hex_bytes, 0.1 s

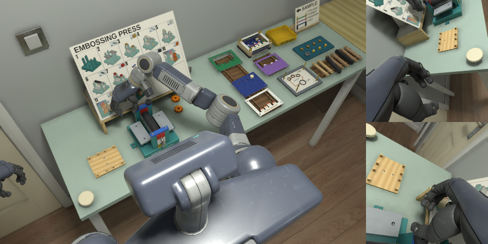R -218 981 769, 1 100 -1, -96 0 -28, 33, tips 23 21 125, 24 69 125, 6 69 125, -10 40 66, -21 39 59. L -521 921 424, 0 100 0, -48 0 -88, 33, tips 15 -23 124, 24 -71 126, 6 -71 126, -10 -40 66, -22 -39 59. Base. Camera 1124, 0 81 59, 100 0 0

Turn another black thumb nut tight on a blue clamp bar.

79F7DC802800800800B607F480B7FE800800800800800800800800800800800800800800800800800800A6D800800800800800800800800800800800800800800800800800800
